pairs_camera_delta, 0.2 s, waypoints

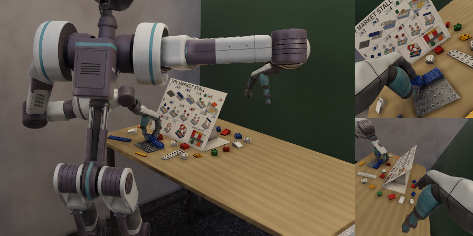R 366 -95 2018, -10 97 24, -50 -25 83, 119, tips 21 -14 152, 30 130 154, 6 130 155. L -132 87 2197, 1 95 32, -80 20 -57, 26, tips 23 -35 153, 31 -80 155, 6 -82 154. Base. Camera 826, 0 -95 -32

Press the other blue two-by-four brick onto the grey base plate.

R: position x=+0 y=+0 z=+0 rotation rx=+0.1 ry=+0.1 rz=+0.0 thumb thumb_x=+0 thumb_y=+0 thumb_z=+0 index index_x=+0 index_y=+0 index_z=+0 | L: position x=+1 y=+4 z=-1 rotation rx=+0.1 ry=+0.0 rz=+0.0 grip=-15 thumb thumb_x=+4 thumb_y=-26 thumb_z=-8 index index_x=-1 index_y=+18 index_z=-6 middle middle_x=-1 middle_y=+7 middle_z=-3 | base forward=+0 left=+0 turn_left=+0.0
